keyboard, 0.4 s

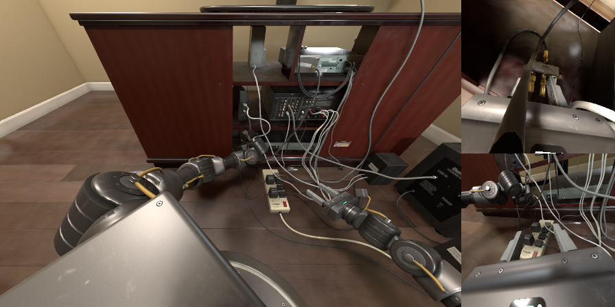R 344 520 368, -43 24 87, 90 0 44, 60. L 91 596 739, -21 61 77, 93 -11 34, 38. Head 45 41. Camera 616, 0 66 75, 100 0 0

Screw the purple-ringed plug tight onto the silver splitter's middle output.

L> r8 w1
